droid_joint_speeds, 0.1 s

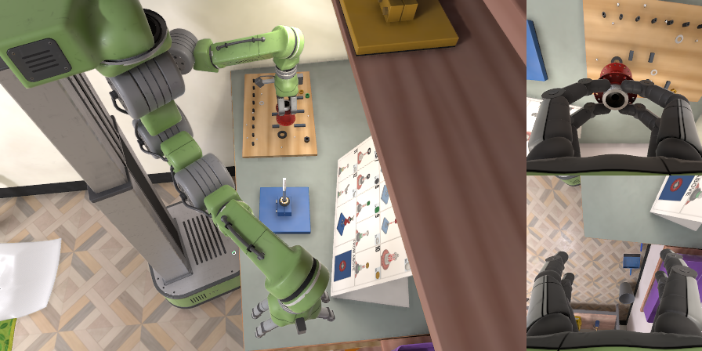R joints 75 -8 83 41 109 160 45, 192 -622 262, 0 0 -100, 98 -18 0, 126, tips 18 -74 147, 18 74 147, -18 74 147, -18 -74 147. L joints -31 -13 70 51 51 -136 -26, 445 -22 158, 0 1 -100, 31 95 1, 12, tips 18 15 128, 18 -13 129, -18 -11 129, -18 14 129. Torso joints 797. Base. Camera 110 -768 1062, 16 51 -85, 92 -38 -5

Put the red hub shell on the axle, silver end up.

[0.00, 0.00, 0.00, 0.00, 0.00, 0.00, 0.00, 0.00, 0.000, 0.000, 0.000, 0.000, 0.000, 0.000, 0.000, 0.000, 0.000, 0.000, 0.000, 0.000, -0.57, 0.40, 0.18, -0.52, 0.08, -0.11, 0.65, 1.00, 0.000, 0.000, 0.000, 0.000, 0.000, 0.000, 0.000, 0.000, 0.000, 0.000, -0.010, -0.002, 0.000, 0.000, 0.000, 0.00]
